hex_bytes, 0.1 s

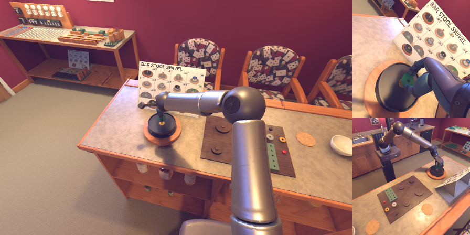R -83 655 621, -3 100 0, -15 -1 99, 30, tips 15 24 124, 23 67 125, 7 70 125, -10 43 56, -22 42 51. Base. Camera 773, 0 73 68, 100 0 0

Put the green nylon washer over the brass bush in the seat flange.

7FD8008337E87FA7FFD68800800800800800800800800800800800800800800800800800800
